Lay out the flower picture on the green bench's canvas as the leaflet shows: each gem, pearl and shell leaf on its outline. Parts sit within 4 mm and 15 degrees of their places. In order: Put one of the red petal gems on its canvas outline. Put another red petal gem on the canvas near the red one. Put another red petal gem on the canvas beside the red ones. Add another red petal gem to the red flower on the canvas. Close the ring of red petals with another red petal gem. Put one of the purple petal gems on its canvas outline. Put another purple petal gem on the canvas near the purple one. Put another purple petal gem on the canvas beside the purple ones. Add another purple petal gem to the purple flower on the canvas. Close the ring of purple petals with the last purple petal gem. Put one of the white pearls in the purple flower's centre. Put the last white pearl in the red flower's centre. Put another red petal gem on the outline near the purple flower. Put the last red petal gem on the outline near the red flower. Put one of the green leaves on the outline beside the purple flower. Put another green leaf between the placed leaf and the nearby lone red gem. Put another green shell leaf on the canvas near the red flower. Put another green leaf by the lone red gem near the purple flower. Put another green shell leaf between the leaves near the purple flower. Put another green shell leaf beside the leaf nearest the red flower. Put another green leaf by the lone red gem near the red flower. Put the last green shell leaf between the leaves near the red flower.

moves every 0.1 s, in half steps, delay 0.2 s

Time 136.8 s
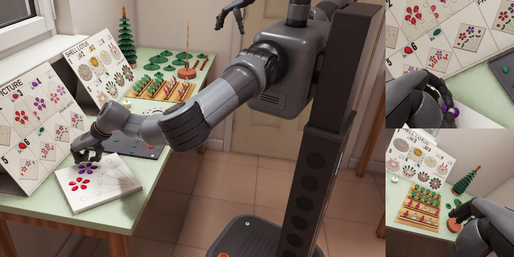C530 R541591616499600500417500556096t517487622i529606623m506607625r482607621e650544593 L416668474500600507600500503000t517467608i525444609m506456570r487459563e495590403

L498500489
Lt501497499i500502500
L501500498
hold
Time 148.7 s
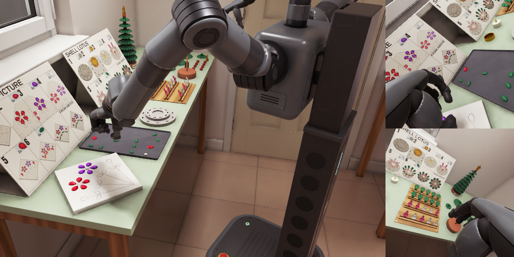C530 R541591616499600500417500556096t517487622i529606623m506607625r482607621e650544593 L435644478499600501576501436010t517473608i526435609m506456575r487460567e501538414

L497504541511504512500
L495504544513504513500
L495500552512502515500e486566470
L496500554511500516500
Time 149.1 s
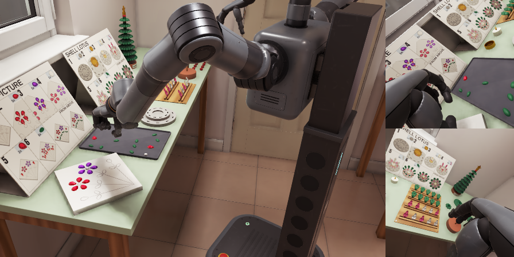C530 R541591616499600500417500556096t517487622i529606623m506607625r482607621e650544593 L434645485492599508574511434010t517473608i526435609m506456575r487460567e499544411

L497498556511498516500
L500496552509496515500
L502494549507494514500e494598484
L505496544504492512500e498608484
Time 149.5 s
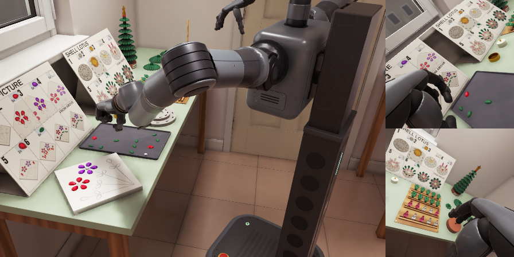C530 R541591616499600500417500556096t517487622i529606623m506607625r482607621e650544593 L432645497481597516573525436010t517473608i526435609m506456575r487460567e496560405

L509498537500492507500e503610492
L516496534498492503500e506612502
L522500529494494498500e511614509
L527500525492496495500e515610517
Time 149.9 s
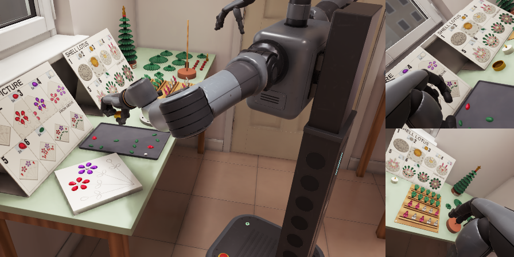C530 R541591616499600500417500556096t517487622i529606623m506607625r482607621e650544593 L434644506473595516574531440010t517473608i526435609m506456575r487460567e495582402

L534500522491500492500e520606525
L539502518489504491500e524598530
L543504514487508487500e526592538
L545502512488510485500e525584542
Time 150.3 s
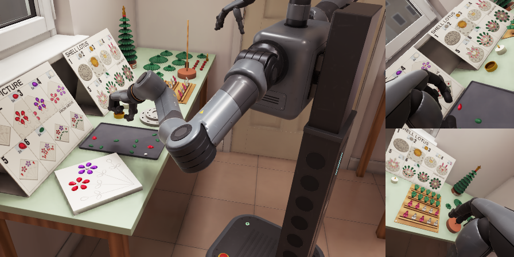C530 R541591616499600500417500556096t517487622i529606623m506607625r482607621e650544593 L440644512478597510577524440010t517473608i526435609m506456575r487460567e499605405

L546500513491514485500e527576543
L545498512491516485500e525564542
L542496508491516487500e522554543
L537498505493514488500e523546539
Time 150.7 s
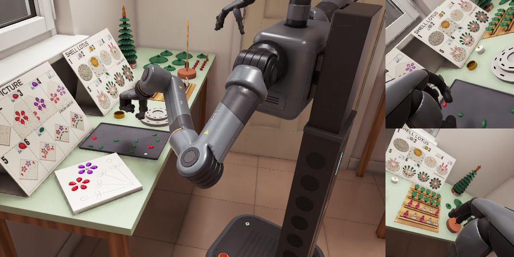C530 R541591616499600500417500556096t517487622i529606623m506607625r482607621e650544593 L450645514489599504573511432010t517473608i526435609m506456575r487460567e504624414

L532498506495514490500e519536534
L526496505497512493500e515526529
L519498503499510494500e512520522
L513498501498506496500e507512514
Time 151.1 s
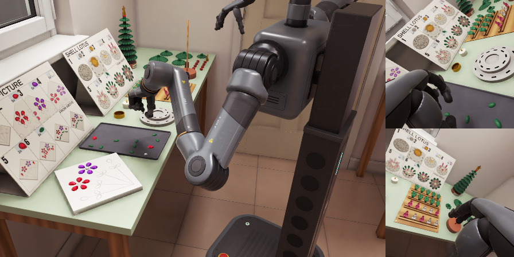C530 R541591616499600500417500556096t517487622i529606623m506607625r482607621e650544593 L458644516498600501565502424010t517473608i526435609m506456575r487460567e509634422

L506498502e502504508
hold
hold
L499502497501498498500
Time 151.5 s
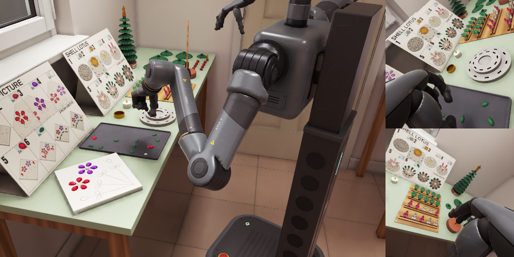C530 R541591616499600500417500556096t517487622i529606623m506607625r482607621e650544593 L461644516500600500563500422010t517473608i526435609m506456575r487460567e511637425

L500516486501486498500t500499500i500501500
L499534473504470498500t500498499i500502499m500500498r500500498
L498556456505456496500t500499500i500501500m500501500r500500501
L496572440505448496500t500498499i500501499m500500499r500500499
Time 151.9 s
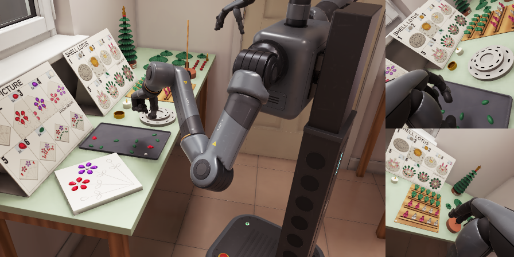C530 R541591616499600500417500556096t517487622i529606623m506607625r482607621e650544593 L461647514501600500568500427010t517472608i526435609m506456575r487460567e513637425

L496580433504444498500t500499500i500501500m500500498r500500498
L496578436504446498500m500500497
L498564448504454498500i500501501m500500501r500500501
L497546465503466499500i500501500
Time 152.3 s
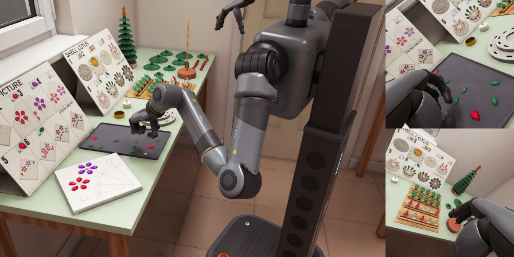C530 R541591616499600500417500556096t517487622i529606623m506607625r482607621e650544593 L460662501502600505591500458007t517471607i525437608m506456573r487460565e531640420

L499526480502480501500t500499500m500499500r500499500
Lt500501500m500500501r500500501
Lt500499500i500502500m500500499r500500499
Lm500500498r500500498
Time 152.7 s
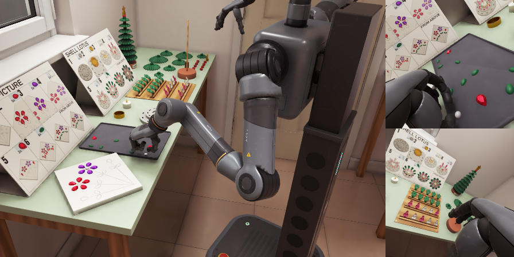C530 R541591616499600500417500556096t517487622i529606623m506607625r482607621e650544593 L460670495502600508598500478007t517470607i525438608m506456573r487459565e543641421

L499502502m500500497
L501514503i500499500m500500502r500500502
L501526503
L502526501
L502520501
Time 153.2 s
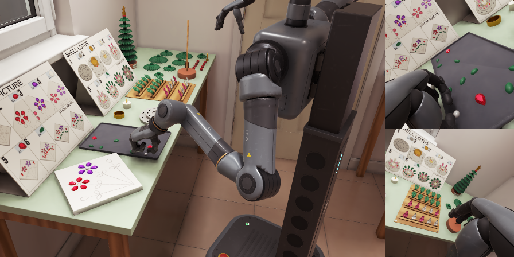C530 R541591616499600500417500556096t517487622i529606623m506607625r482607621e650544593 L460672495501600507598500478005t518469607i525439608m506456573r487460565e543641421

L500514500
L500508500
L500506500
Lt500500501
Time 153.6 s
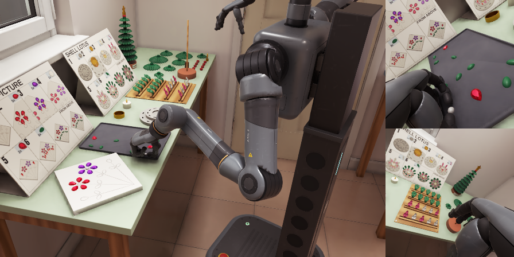C530 R541591616499600500417500556096t517487622i529606623m506607625r482607621e650544593 L460676496501600507598500478005t518469607i525438608m506456575r487459567e544641421

Li500500501
hold
Lt500498502i500502501
Lt500496501i500505500
hold
Li500505500
Lt500497500i500505500
Li500505500
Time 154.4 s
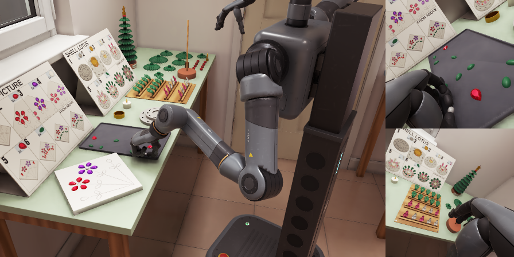C530 R541591616499600500417500556096t517487622i529606623m506607625r482607621e650544593 L461676496501600508598500478001t518467607i525442609m506456575r487459567e545641421

Lt500501500i500501499
Lt500500499m500500498r500500498
Lm500500497r500500497
Lt500499500i500502499
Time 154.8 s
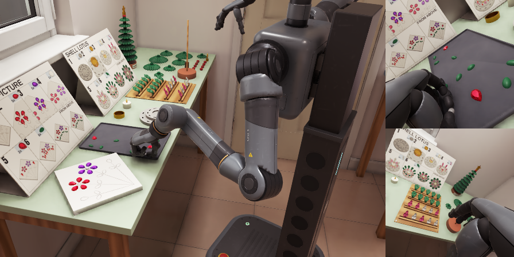C530 R541591616499600500417500556096t517487622i529606623m506607625r482607621e650544593 L460676496501600508598501478000t517467608i525445609m506456575r487459567e544641421

Li500502500m500500497r500500497
hold
hold
hold
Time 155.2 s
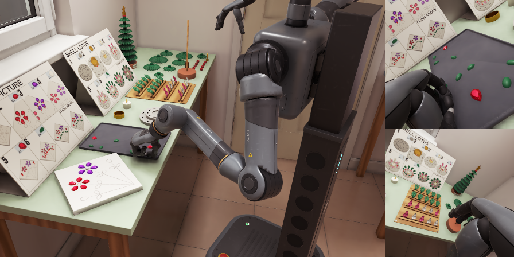C530 R541591616499600500417500556096t517487622i529606623m506607625r482607621e650544593 L460676496501600508598501478000t517467607i525445608m506456571r487459563e544641421

L501504498
L501500498
L500496500
L498492499
L496488495500502500500t500497499i500502499
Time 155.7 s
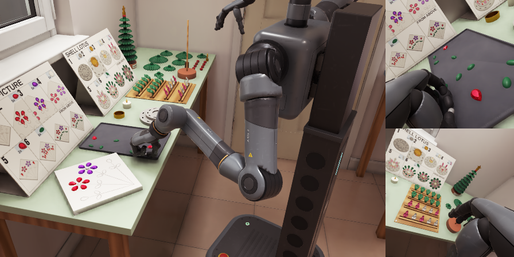C530 R541591616499600500417500556096t517487622i529606623m506607625r482607621e650544593 L460676496501600507598500478000t517467607i525445609m506456570r487459562e545641421

L493484493500504500500
L489484488500506500500
L482484484500508500500t501498500
L476484478500510500500
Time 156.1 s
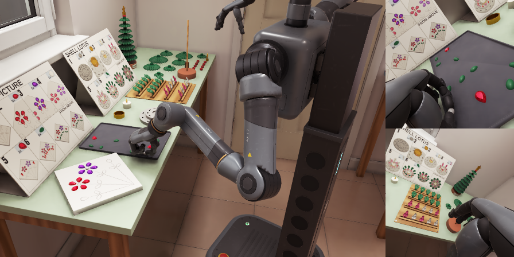C530 R541591616499600500417500556096t517487622i529606623m506607625r482607621e650544593 L459673495502600507597500476000t517467607i525445609m506456570r487459562e543641420

L472486473500514500500
L467488469500516500500
L463490464500518500500
L462490463500518500500
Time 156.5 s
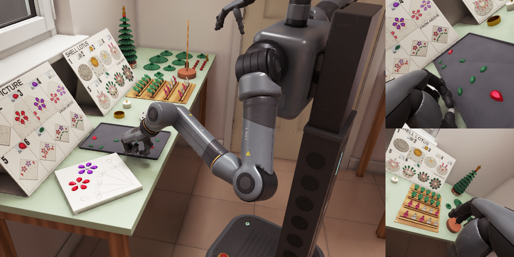C530 R541591616499600500417500556096t517487622i529606623m506607625r482607621e650544593 L454670489502600507595500467000t518467608i525445609m506456570r487459562e540638416

L462492463500518500500
L463496464500518500500e474472471
L465498466500518500500e475472472
L465500466500516500500e476474478
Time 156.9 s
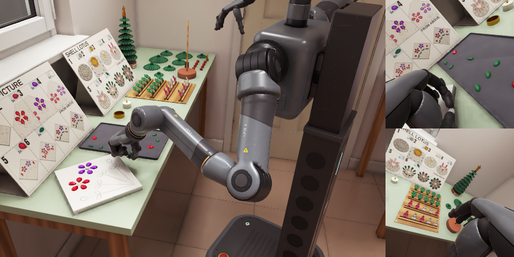C530 R541591616499600500417500556096t517487622i529606623m506607625r482607621e650544593 L446668481504600507589500455000t518467608i525445609m506456570r487459562e535633411

L462498466500516500500
L464498467499518502500
L466500468499518502500
L467500467500516500500
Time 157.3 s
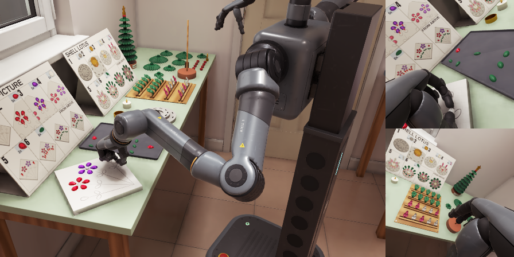C530 R541591616499600500417500556096t517487622i529606623m506607625r482607621e650544593 L438668474505600506583500444000t518467608i525445609m506456570r487459562e529628405

L467500467502514501500
L467500467502516501500
L467500467500516500500
L467498469500516500500
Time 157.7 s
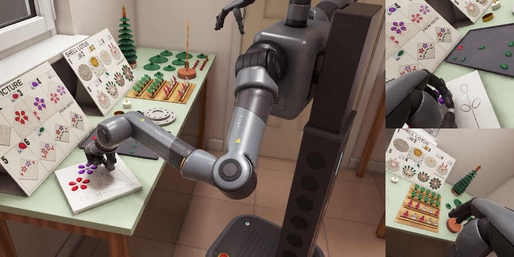C530 R541591616499600500417500556096t517487622i529606623m506607625r482607621e650544593 L431668466504600506575500434000t518467608i525445609m506456570r487459562e524623403

L467498469500514500500
L467500469500514500500
L469500470500514500500
L469498470500516500500
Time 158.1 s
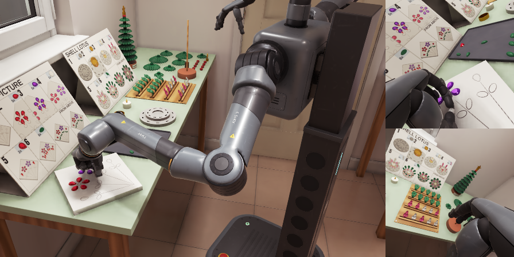C530 R541591616499600500417500556096t517487622i529606623m506607625r482607621e650544593 L424668459505600505567500426000t518467608i525445609m506456570r487459562e518619402

L471498472500514500500
L471500474500512500500
L478500479500510500500
L484500485500508500500
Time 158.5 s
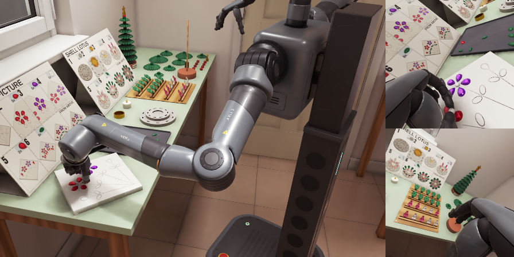C530 R541591616499600500417500556096t517487622i529606623m506607625r482607621e650544593 L417668453506600505559500419000t518467608i525445609m506456570r487459562e512617404

L490500489
L494500494499502502500
hold
Lt500497498
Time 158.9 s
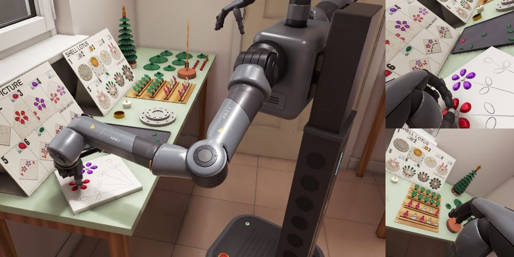C530 R541591616499600500417500556096t517487622i529606623m506607625r482607621e650544593 L414668450506600505555500416000t518467608i525445609m506456570r487459562e508616405

hold
hold
L501506503
L501510506
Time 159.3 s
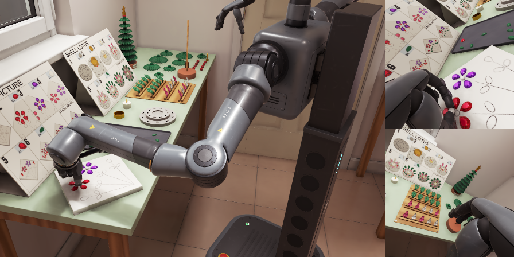C530 R541591616499600500417500556096t517487622i529606623m506607625r482607621e650544593 L414668450506600504554500416000t517466607i525445609m506456570r487459562e508616405

L501510506500498500500
L501508503
L500506500
L500504500
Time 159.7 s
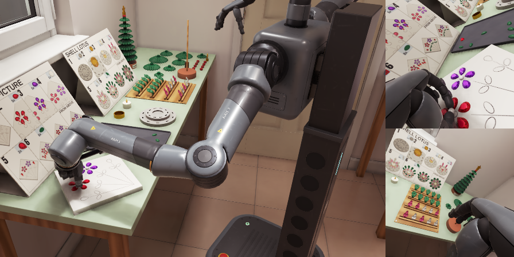C530 R541591616499600500417500556096t517487622i529606623m506607625r482607621e650544593 L414670451506600504555500416000t517466607i525445609m506456570r487459562e508617406

hold
hold
hold
Lt500499500i500501500
Lt500500501i500501500
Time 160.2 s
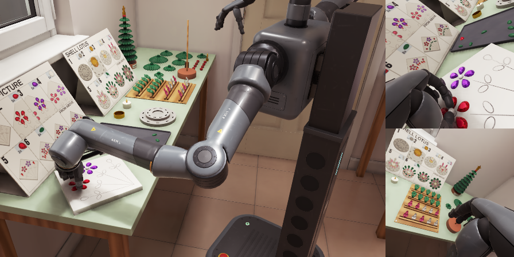C530 R541591616499600500417500556096t517487622i529606623m506607625r482607621e650544593 L414671451506600504555500416000t517466607i525445609m506456570r487459562e508617406

Lt500501500i500499500
Lt500502500i500498500
Lt500503500i500497500
Lt500502500i500495500m500500502r500500502
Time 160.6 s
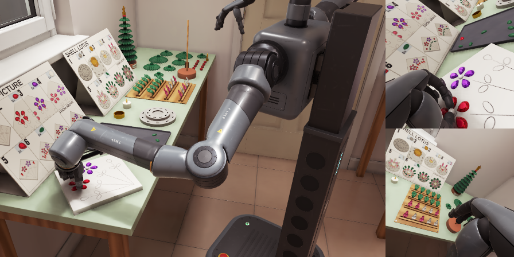C530 R541591616499600500417500556096t517487622i529606623m506607625r482607621e650544593 L414671451506600504555500416000t517467608i525444609m506456570r487459562e508617406

Lt501500500m500500503r500500503
Lt500499500m500500504r500500503
L500498500r500500502
L500494500r500500502
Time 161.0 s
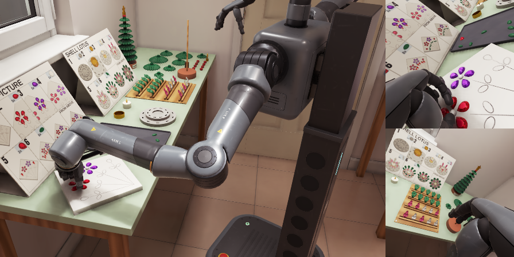C530 R541591616499600500417500556096t517487622i529606623m506607625r482607621e650544593 L414671451506600504555500416004t518469608i525440609m506456572r487459564e508617406

L500488500
L501480498
L509474508500504500500
L521470526500512500500
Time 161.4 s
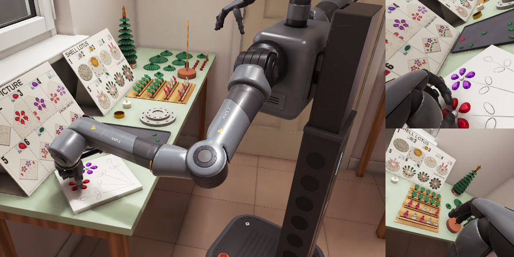C530 R541591616499600500417500556096t517487622i529606623m506607625r482607621e650544593 L414669451506600504555500416004t517468608i525439609m506456574r487460567e508617406

L539476547500518500500
L556488567500522500500
L552498562499520497500
L527500532
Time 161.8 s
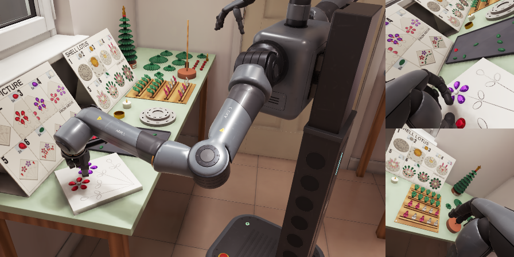C530 R541591616499600500417500556096t517487622i529606623m506607625r482607621e650544593 L420663458506600503547500412004t517468608i525439609m506456574r487459567e509616404

hold
hold
hold
hold
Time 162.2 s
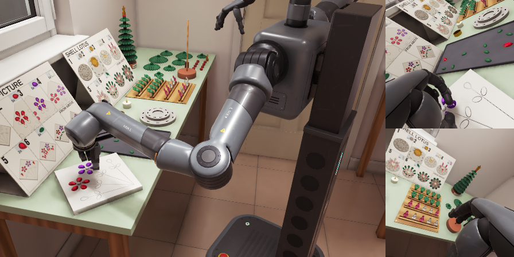C530 R541591616499600500417500556096t517487622i529606623m506607625r482607621e650544593 L425663464507600503541499409004t517468608i525439609m506456574r487459567e510616404

L535500542502510501500t500503500i500498500
L567500581502522501500t500505500i500496500
L583500596499526502500
L581502595498526499500
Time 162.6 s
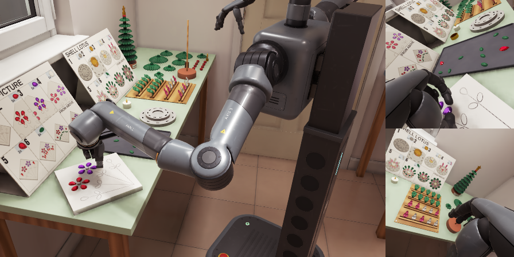C530 R541591616499600500417500556096t517487622i529606623m506607625r482607621e650544593 L430664470507600503536500407005t517469608i525438609m506456574r487459567e511617404

L581510595500524500500
L580516594500524500500
L576520589501526498500
L568520582503526499500
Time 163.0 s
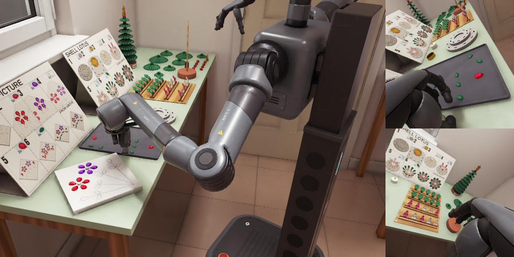C530 R541591616499600500417500556096t517487622i529606623m506607625r482607621e650544593 L447665491507600501518500402010t517473608i526435609m506456574r487459567e511619406

L555520566503522499500
L537518546500516500500
L521512523500508500500
hold
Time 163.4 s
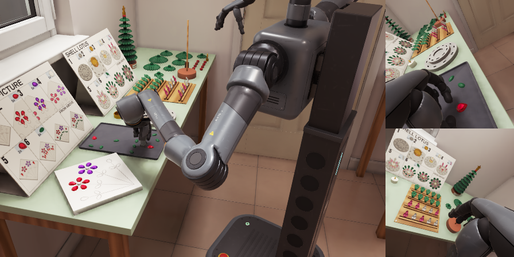C530 R541591617499600500417500556096t517487622i529606623m506607625r482607621e650544593 L460669507507600500500500400010t517473608i526435609m506456574r487459567e507623411

hold
hold
L500514500500498500500
L500526500500496500500
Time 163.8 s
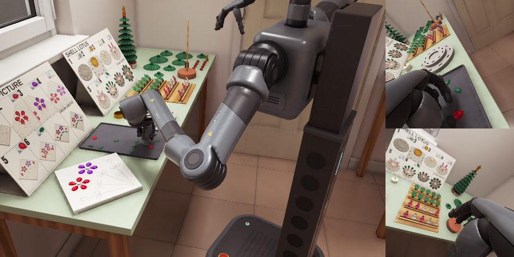C530 R541591616499600500417500556096t517487622i529606623m506607625r482607621e650544593 L462670509507600500498500400010t517473608i526435609m506456574r487459567e506624413

L501526498
L500520500500498500500
L500514500
L500508500
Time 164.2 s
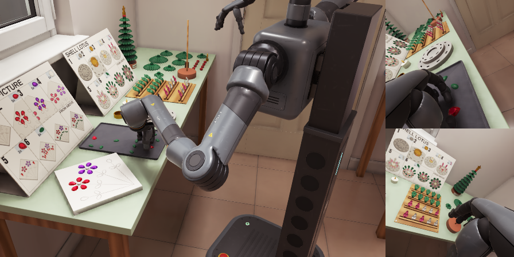C530 R541591616499600500417500556096t517487622i529606623m506607625r482607621e650544593 L462675509507600500500500400010t517473608i526435609m506456574r487459567e508625413

Li500499500
hold
hold
Lt500495500i500505500
hold
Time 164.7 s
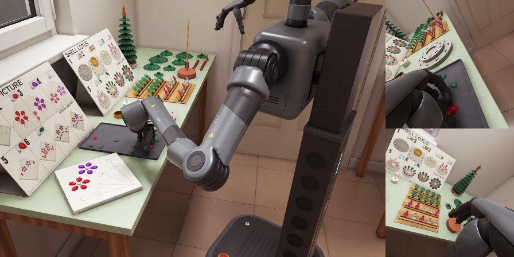C530 R541591616499600500417500556096t517487622i529606623m506607625r482607621e650544593 L462676509507600500500500400010t517473607i526435609m506456574r487459567e508626413

hold
Li500504501
Lt500499501i500504501
Lt500503500i500501500
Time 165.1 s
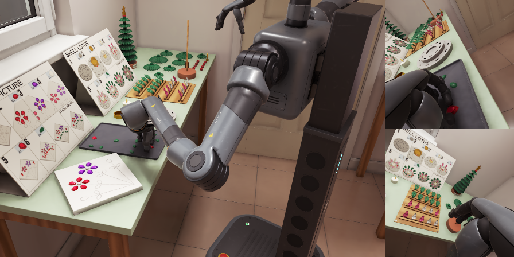C530 R541591616499600500417500556096t517487622i529606623m506607625r482607621e650544593 L462676509507600500500500400004t517469607i525440608m506456574r487459567e508626413

Lt500500499i500501498m500500499r500500499
Lt501499499i500502498m500500497r500500497
Lt501497500i500503499
Lm500500497r500500497
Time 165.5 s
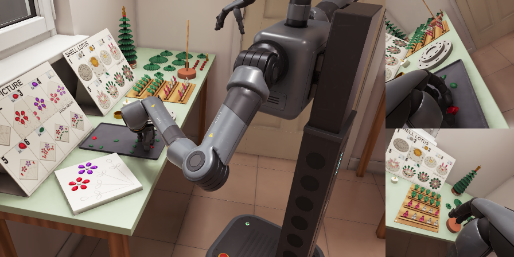C530 R541591616499600500417500556096t517487622i529606623m506607625r482607621e650544593 L462676509507600500500500400004t517469606i525441608m506456574r487459566e508626413

Lm500500497r500500497
Lm500500497r500500497
hold
Li499504499m500500497r500500497
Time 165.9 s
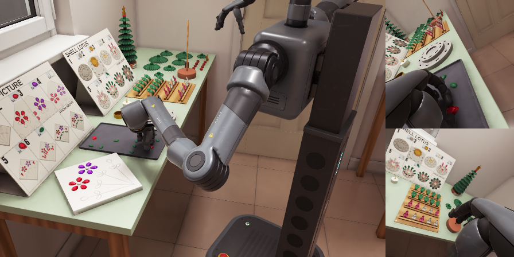C530 R541591616499600500417500556096t517487622i529606623m506607625r482607621e650544593 L462676509507600500500500400004t517469607i525441608m506456570r487459562e508626413

L499500497
L499494497
L500486500t500496499m500500498r500499499
L498480499
